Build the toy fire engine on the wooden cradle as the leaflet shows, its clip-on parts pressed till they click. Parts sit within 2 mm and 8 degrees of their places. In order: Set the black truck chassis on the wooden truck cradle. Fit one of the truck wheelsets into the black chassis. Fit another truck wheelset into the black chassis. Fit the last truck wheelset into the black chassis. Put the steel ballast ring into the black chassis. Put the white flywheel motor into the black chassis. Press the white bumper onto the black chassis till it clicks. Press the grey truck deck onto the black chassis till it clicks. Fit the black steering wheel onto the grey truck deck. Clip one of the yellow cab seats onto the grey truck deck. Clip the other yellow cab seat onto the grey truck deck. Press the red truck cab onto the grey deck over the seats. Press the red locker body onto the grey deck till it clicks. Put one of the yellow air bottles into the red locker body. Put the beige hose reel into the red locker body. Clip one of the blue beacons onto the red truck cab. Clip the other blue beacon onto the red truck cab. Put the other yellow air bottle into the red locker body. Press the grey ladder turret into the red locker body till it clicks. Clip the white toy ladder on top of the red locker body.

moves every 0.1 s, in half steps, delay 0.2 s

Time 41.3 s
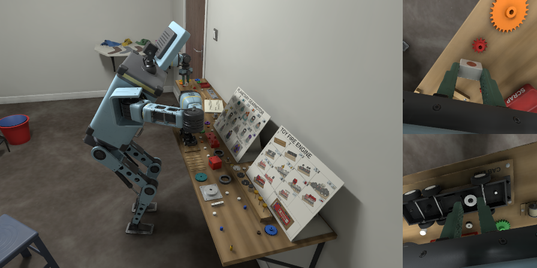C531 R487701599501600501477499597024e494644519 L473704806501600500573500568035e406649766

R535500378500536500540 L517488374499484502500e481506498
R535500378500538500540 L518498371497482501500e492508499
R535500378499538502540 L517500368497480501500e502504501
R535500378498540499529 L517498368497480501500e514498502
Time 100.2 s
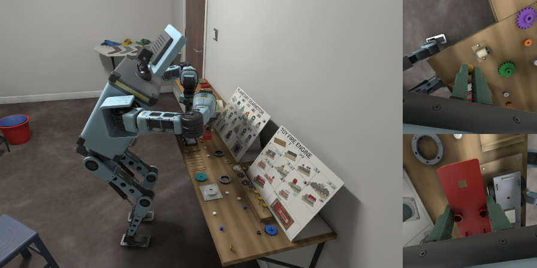C531 R511694581500600500403500475050e496640506 L487696637501600500591499459008e477646713

R464470508 L522490544
R444468515 L523496547
R430474516 L518508538
R426484516e501480513 L510510522
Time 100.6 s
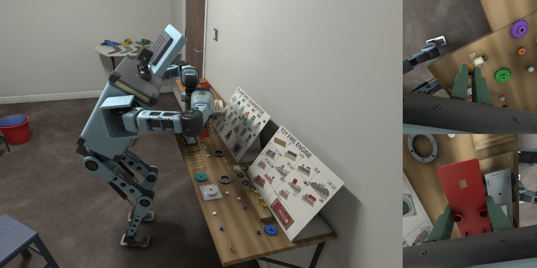C531 R504689583500600500403500475050e496637506 L490695645501600500591499459008e472646718

R433500515
R459520509
R486536503
R498544499500500500500
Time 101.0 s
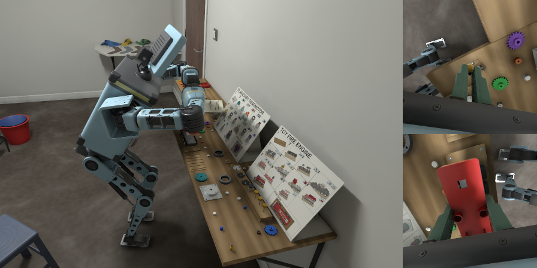C531 R491689586500600500403500475050e496635509 L492696647501600500591499459008e470647720

R499540502
R498526504
R499514506
R500516504
